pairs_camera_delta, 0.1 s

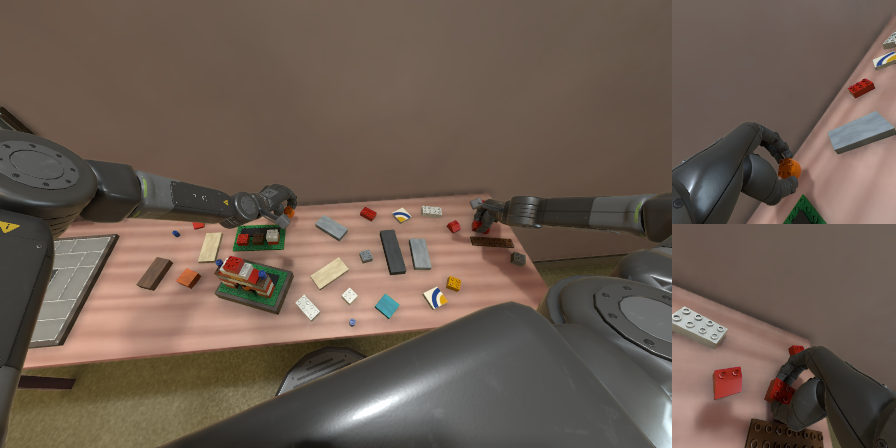R 472 2 790, 0 58 81, 32 -77 55, 26, tips 14 25 124, 24 66 125, 6 67 125, -10 43 56, -22 42 51. L -147 -42 744, 10 38 92, -38 87 -32, 24, tips 15 -26 124, 24 -65 125, 6 -65 125, -10 -42 56, -22 -42 51. Base. Head -20 54. Camera 663, 0 -59 -81

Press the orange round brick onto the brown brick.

R: position x=+0 y=+0 z=+0 grip=-14 thumb thumb_x=+2 thumb_y=+20 thumb_z=-6 index index_x=-1 index_y=-10 index_z=-3 middle middle_x=-1 middle_y=-9 middle_z=-3 ring ring_x=+0 ring_y=-1 ring_z=+0 little little_x=+0 little_y=+0 little_z=+0 | L: position x=-18 y=+10 z=-6 rotation rx=-1.4 ry=-5.7 rz=-6.9 grip=-15 thumb thumb_x=+1 thumb_y=-22 thumb_z=-6 index index_x=-2 index_y=+10 index_z=-3 middle middle_x=+0 middle_y=+12 middle_z=-5 ring ring_x=+0 ring_y=+0 ring_z=+0 little little_x=+0 little_y=+0 little_z=+0 | base forward=+0 left=+0 turn_left=+0.0
